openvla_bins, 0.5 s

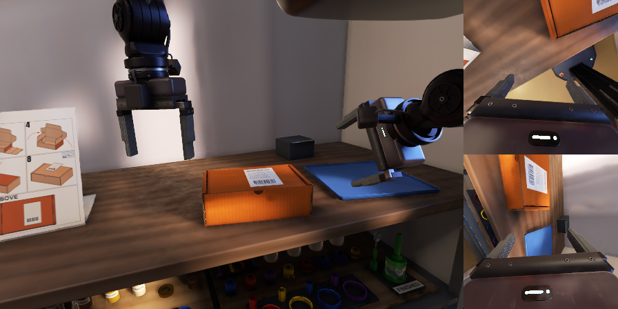R 235 -3 496, -23 31 92, -13 -95 29, 110. L -129 -7 445, 5 96 26, 94 4 -35, 110. Base. Camera 293, -5 -97 -26

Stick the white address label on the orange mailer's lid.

129 128 127 128 128 128 254 128 128 128 128 128 128 254 128 128 128
